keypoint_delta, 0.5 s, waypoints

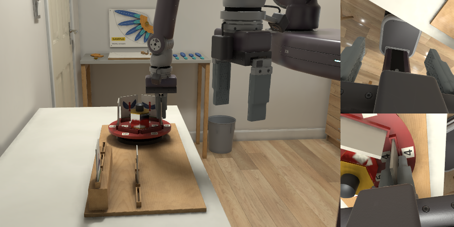R -26 356 1207, 1 100 0, 100 -1 6, 6. L 113 170 635, 0 100 0, -41 0 91, 94. Base. Camera 444, 0 28 96, 100 -1 0

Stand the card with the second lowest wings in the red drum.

R500498500490501499510501500 L500500500499500501499500501 B500500500
